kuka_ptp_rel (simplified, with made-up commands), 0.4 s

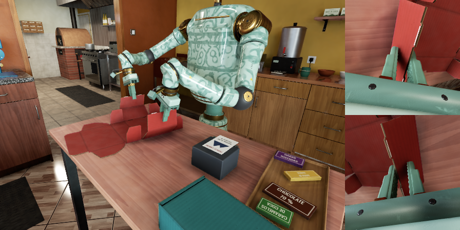R joints 51 39 -57 98 101 -98 -105, 456 -155 111, -2 33 -94, 4 -94 -33, 18. L joints 27 21 -21 104 96 -135 86, 438 166 108, 1 -31 -95, 4 -95 31, 17. Torso joints 386. Base. Camera 788 832 414, -47 -80 -37, -86 50 2

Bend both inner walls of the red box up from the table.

R: PTP_REL {A1 2.79, A2 5.49, A3 1.01, A4 1.81, A5 6.02, A6 -3.96, A7 -0.16}
R: GRIP(69.6)
L: PTP_REL {A1 2.53, A2 7.85, A3 0.23, A4 2.31, A5 9.68, A6 -3.11, A7 3.89}
L: GRIP(69.5)
SET_torso({t1 0.9})
